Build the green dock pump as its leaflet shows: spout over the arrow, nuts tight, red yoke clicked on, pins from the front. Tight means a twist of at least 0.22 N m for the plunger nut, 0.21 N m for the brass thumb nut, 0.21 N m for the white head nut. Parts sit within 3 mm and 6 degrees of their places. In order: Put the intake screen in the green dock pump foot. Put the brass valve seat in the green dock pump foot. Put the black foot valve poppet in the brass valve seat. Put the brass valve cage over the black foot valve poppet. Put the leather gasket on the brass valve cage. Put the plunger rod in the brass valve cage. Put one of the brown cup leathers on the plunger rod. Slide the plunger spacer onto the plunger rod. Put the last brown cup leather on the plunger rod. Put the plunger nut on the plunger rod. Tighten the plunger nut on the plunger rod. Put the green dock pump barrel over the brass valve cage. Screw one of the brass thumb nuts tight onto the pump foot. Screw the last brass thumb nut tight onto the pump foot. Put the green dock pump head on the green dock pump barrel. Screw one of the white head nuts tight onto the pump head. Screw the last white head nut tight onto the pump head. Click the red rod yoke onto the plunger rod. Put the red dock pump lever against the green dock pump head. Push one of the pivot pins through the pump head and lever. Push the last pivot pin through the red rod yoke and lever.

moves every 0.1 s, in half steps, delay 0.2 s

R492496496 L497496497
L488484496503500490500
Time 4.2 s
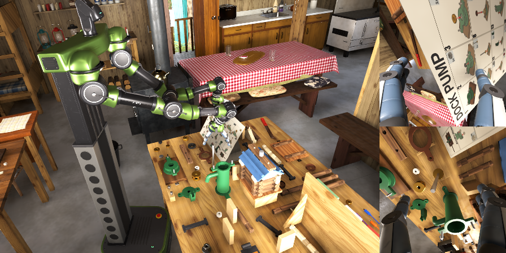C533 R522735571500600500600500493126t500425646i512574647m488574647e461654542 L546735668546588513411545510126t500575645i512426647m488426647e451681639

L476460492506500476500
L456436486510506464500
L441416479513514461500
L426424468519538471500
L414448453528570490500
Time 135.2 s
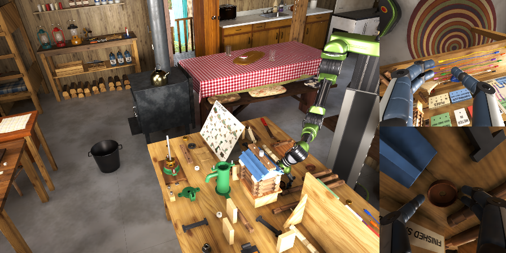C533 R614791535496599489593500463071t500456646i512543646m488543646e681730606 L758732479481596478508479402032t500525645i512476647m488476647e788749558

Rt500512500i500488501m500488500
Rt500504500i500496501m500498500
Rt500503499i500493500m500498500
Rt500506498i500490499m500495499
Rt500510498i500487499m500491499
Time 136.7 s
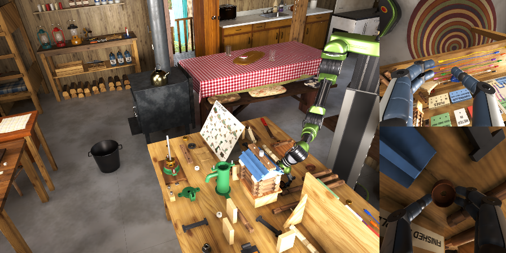C533 R614791535496599489593499462041t500472645i512532646m488529646e681730606 L758732479481596478508480402032t500525645i512476647m488476647e788749558

R500476504t500499500i500498501m500501500 L466516534504514500500t500517501i500483500m500483500
R500452506501500502500t500499500i500499500 L437530560510524498500t500521500i500479500m500479500
R501422508 L412542584514534497500
R508402527503500501500 L397550600517540494500
R513386553507496502500 L387554610517542494500
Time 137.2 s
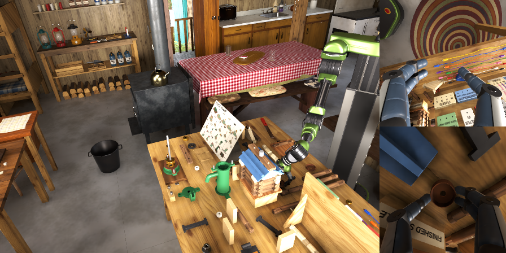C533 R613787535495599489593500462045t500469645i512532647m488530646e681730607 L752734484480596483501482402066t500542646i512459647m488459647e788749560

R517380579508494499500 L383556616516544492500
R517380603510488498500t500501500i500499500 L382556619515544490500
R517386620509484495500t500501500 L383556621513546489500
R513394632507480495500 L383558622512546487500
R509402640504474494500 L383556622508548488500
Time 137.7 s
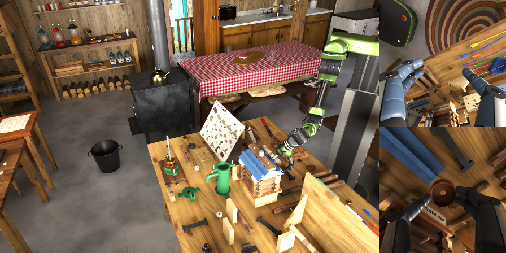C533 R616766547495600492594502466046t500468646i512533647m488530646e683735612 L731745505483599498472494404076t500547645i512454647m488454647e786751569

R503408646502470495500t500501500 L387556621505548492500
R499414647499464496500 L393554614504546494500
R497418646497460499500 L405552606502540499500
R499424639496460500500i500498500 L418546590503534501500
R500430626494460500500 L432538576501530504500
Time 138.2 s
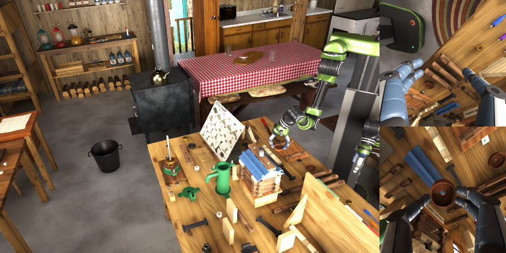C533 R617748574499600493599499484047t500468646i512533647m488530646e684741624 L709756528492599506444501417076t500547645i512454647m488454647e782752575

R503438606494464500500 L452528554501522504500
R505446588494466502500 L472516534
R507460564496474501500
R506474538
hold
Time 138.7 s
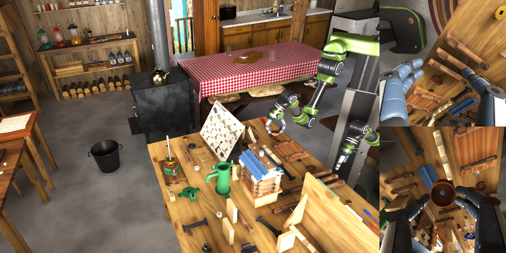C533 R616735596501599489600500509047t500468646i512533647m488530646e681744635 L697763540492599508431501427076t500547645i512454647m488454647e781752579

hold
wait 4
R504498499 L504498499
hold
hold
hold
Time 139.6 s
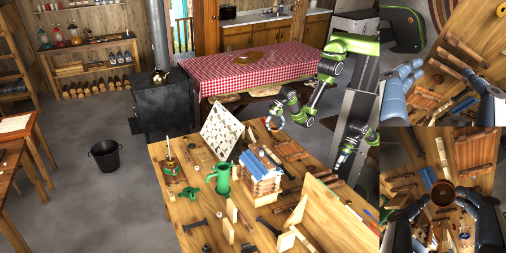C533 R617733599502599488599500514047t500468646i512533647m488530646e680744637 L697763540492599509431501428076t500547645i512454647m488454647e781752579

hold
R503494501 L502496499
R503484501e500486500 L502486499e497486499
R503468501e500470500 L502470499e497470499
R503450501e497452499 L503450501e497454499
R504434500e494442496 L503434501e495444498
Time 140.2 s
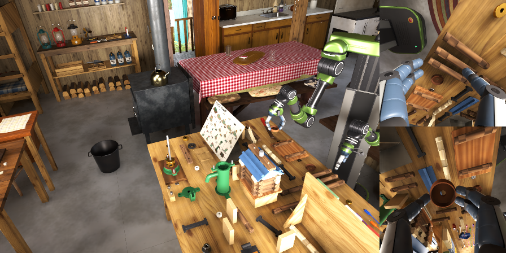C533 R617732599502599488599500514047t500468646i512533647m488530646e680744636 L697762540492599509431501428076t500547645i512454647m488454647e781752579

R504430500e494438496 L503430501e493440498
R503430501e494436496 L503432501e495440498
R502436499e497440499 L503438501e497440499
R502440499e500440500 L503440501e497440499
R503440501e500440500 L503440501e497440499
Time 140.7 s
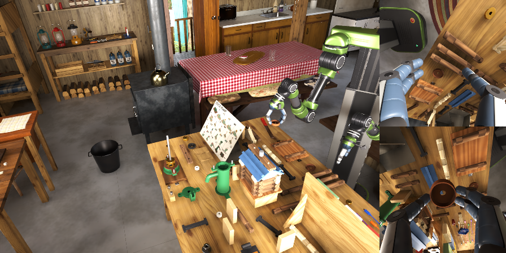C533 R617720599502599488599500514047t500468646i512533647m488530646e679733636 L697750540492599509431501428076t500547645i512454647m488454647e780742578

R503440501e500442500 L503440501e499440498
R503440501e500442500 L502442499e499442498
R503442501e500442500 L502442499e499442498
R503448501e505444502 L502448499e503442501
R504460500e508454505 L503460501e505450502
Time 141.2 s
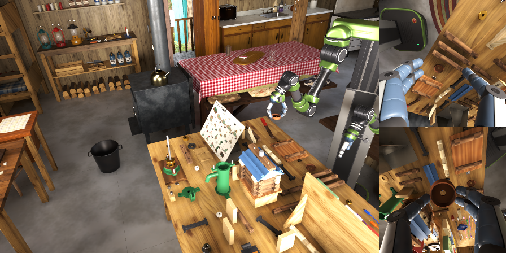C533 R617709599502599488599500514047t500468646i512533647m488530646e679722636 L697739540492599509431501428076t500547645i512454647m488454647e780730578

L503478501
hold
hold
hold
L487524516501506497500
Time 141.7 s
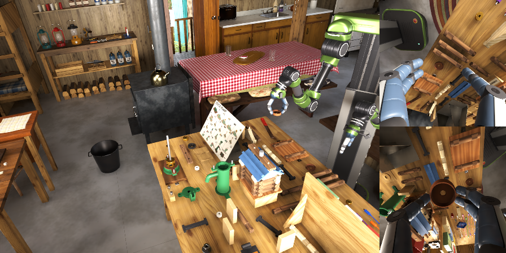C533 R617703599502599488599500514047t500468646i512533647m488530646e680714637 L697733540492599509431501428076t500547645i512454647m488454647e781722579

L471552532503512497500
R503498501 L452586554504520494500
L439610572504524494500
L432624581502528495500
L431626585501530497500
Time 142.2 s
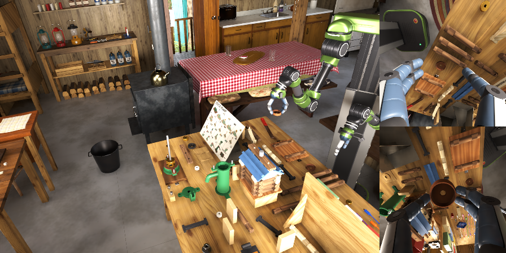C533 R617703599502599488599500514047t500468646i512533647m488530646e680714636 L692741545495599511426503432076t500547645i512454647m488454647e781722579

L436620581499528503500
L444608574498526507500
L455590564497524510500
L466572551498520511500
L478546534
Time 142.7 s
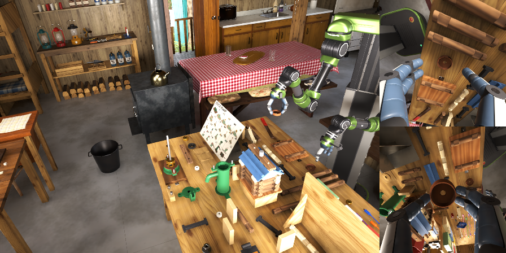C533 R617703599502599488599500514047t500468646i512533647m488530646e680714637 L679765560498599511415504447076t500547645i512454647m488454647e779721582

L490524519
hold
hold
L503500501
hold
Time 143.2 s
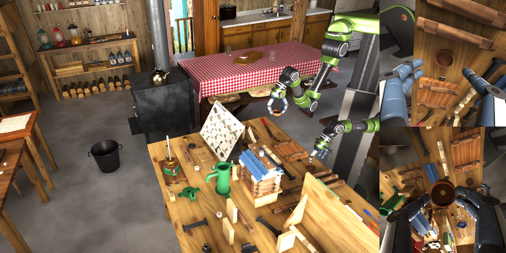C533 R617703599502599488599500514047t500468646i512533647m488530646e680714637 L675772566495599511412500453076t500547645i512454647m488454647e779722583

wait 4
L496522506
L491548510
L488566513498502501500
L488570513
L491564510
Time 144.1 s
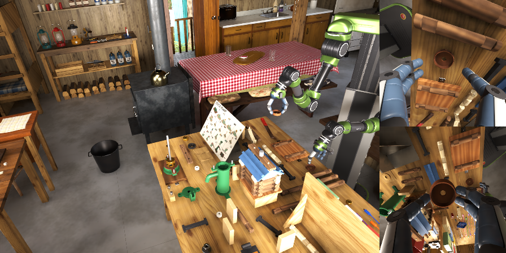C533 R617703599502599488599500514047t500468646i512533647m488530646e680714637 L674778567495599511412500453076t500547645i512454647m488454647e778721584

L495558508
L498548507
L500538506
L500524504
L501512502
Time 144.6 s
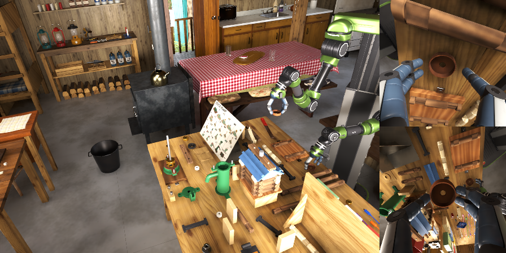C533 R617703599502599488599500514047t500468646i512533647m488530646e680714637 L672788568495599510411500454076t500547645i512454647m488454647e776721584

hold
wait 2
Lt500491500i500508500m500508500
Lt500488500i500511500m500511500
Lt500488500i500511500m500511500
Lt500495500i500511500m500505500
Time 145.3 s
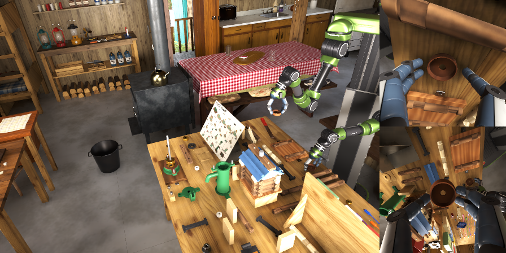C533 R617703599502599488599500514047t500468646i512533647m488530646e680714637 L672791569495599510411500454074t500546645i512454647m488455647e775721584

Lt500495500i500505500m500505500
Lt500499500i500505500m500501500
Lt500496499i500502499m500503499
Lt500493499i500505499m500505499
Lt500490498i500507499m500508499
Li500507499m500507499
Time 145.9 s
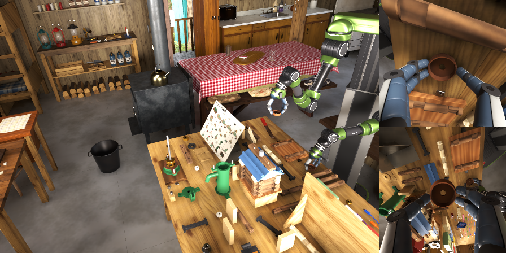C533 R617703599502599488599500514047t500468646i512533647m488530646e680714637 L672791569495599510411500454051t500534645i512465647m488466647e775721584

Lt500491498i500509498m500509498
Lt500492499i500509499m500509499
Li500507499
Lt500496500i500504500m500505500
Lt500498500i500501500m500502500
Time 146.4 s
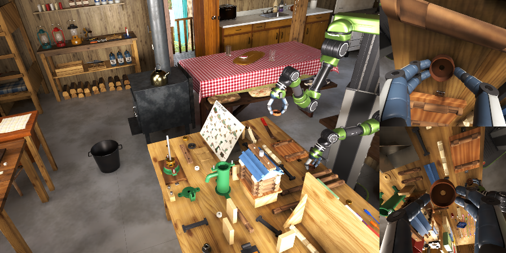C533 R617703599502599488599500514047t500468646i512533647m488530646e680714637 L672791568495599510411500454042t500529645i512470646m488470646e775721584

Lt500499500i500499500
Lt500499500m500500499
L503488501t500501500i500499500
L502470499503498501500
L502444495502496499500m500501500
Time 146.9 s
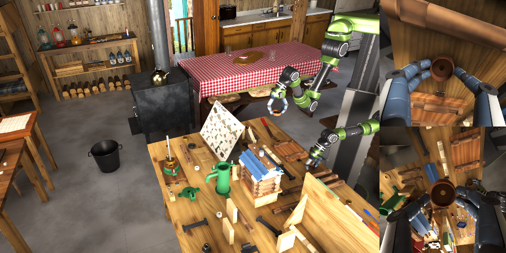C533 R617703599502599488599500514047t500468646i512533647m488530646e680714637 L672791569495599510411500454043t500529645i512469646m488470646e775721584

L503420486503492497500
L506402464503484490500
L508390431502470482500m500501500
L512384401502460478500
R502498499 L516380383502454478500t500498500m500502500
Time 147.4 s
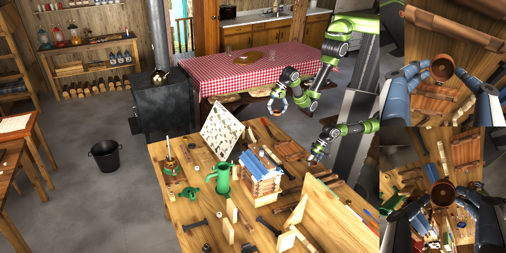C533 R617703599502599488599500514047t500468646i512533647m488530646e680714637 L672778566496599511414502449046t500531645i512469646m488469646e775721583

L518378376502454482500
L520378371500456487500t500497500
L521380368497458493500
L525382367495460498500t500498500
L527386366494462502500t500499500
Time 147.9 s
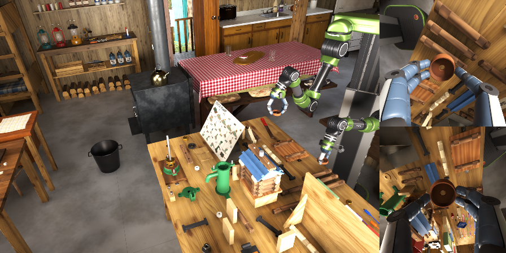C533 R617703599502599488599500514047t500468646i512533647m488530646e680714636 L675754541504599513435512425046t500531645i512468646m488469647e764716575

L526386364493464505500m500501500
L528390364494466507500
L530390363492466507500i500500501
L530392363493468509500
L530392363491468510500t500499500
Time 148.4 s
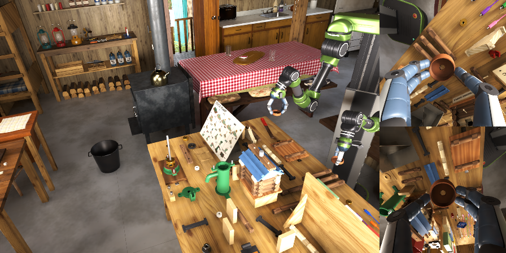C533 R617703599502599488599500514047t500468646i512533647m488530646e680714637 L679734517499599510453508412046t500531646i512468646m488468647e759712566

L531394365491468510500i500501500
L531394367492466507500
L530398376494466507500
L528404387496468506500
L526416405498472505500
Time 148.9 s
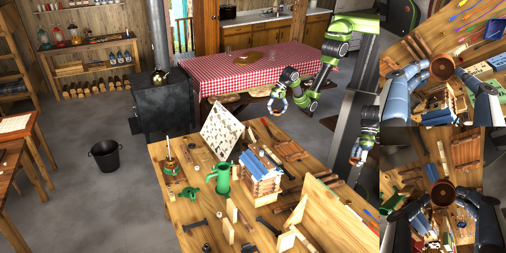C533 R617703599502599488599500514047t500468646i512533647m488530646e680714637 L685712488491600504475501403047t500532646i512468647m488468647e752701549

L523428423500476504500
L518446446501482502500
L512466468
hold
L503492497498498501500
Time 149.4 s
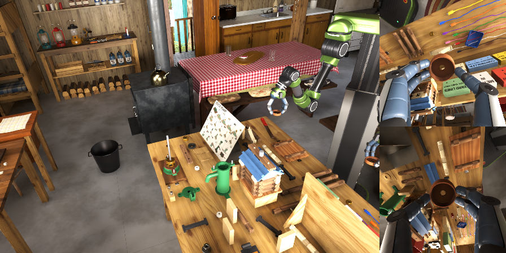C533 R617703598502599488599500514047t500468646i512533647m488530646e680714637 L689699474488599502490501401047t500532646i512468647m488468647e749693540

hold
hold
hold
hold
hold
B499496498
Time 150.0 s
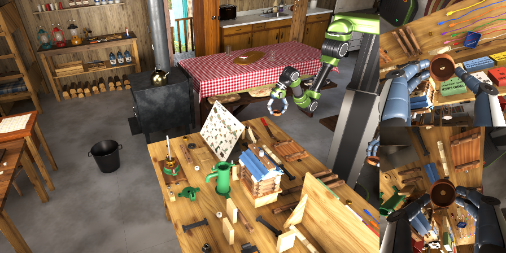C533 R617703599502599488599500514047t500468646i512533647m488530646e680714637 L689698473488599501491500400047t500532646i512468647m488468647e749692539

B496490494
B493482489
B490475484
B487467480
B485460476
B482454472
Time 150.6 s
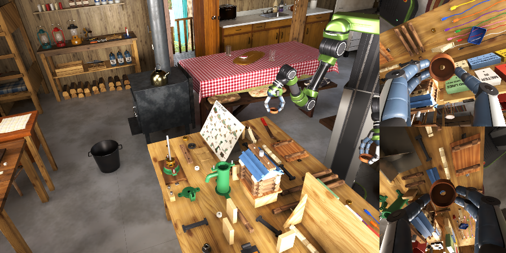C533 R613703608501599489599500511047t500468646i512533647m488530646e677714645 L681699480488599502488500401047t500532646i512468647m488468647e743692546

B480450469
B477445466
B476441463
B474437460
B473434459
